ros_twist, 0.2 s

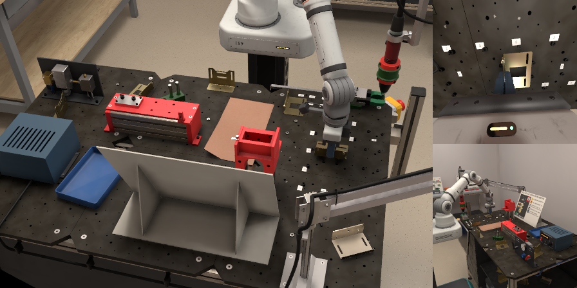R 601 336 36, 0 0 -100, -100 1 0, 1. Camera 1741 379 1125, -69 -24 -68, -27 96 -6

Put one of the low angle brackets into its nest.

twist: {linear: {x: 0.006, y: -0.007, z: -0.048}, angular: {x: 0.00, y: 0.00, z: 0.00}}
gripper: {position: 0.000}
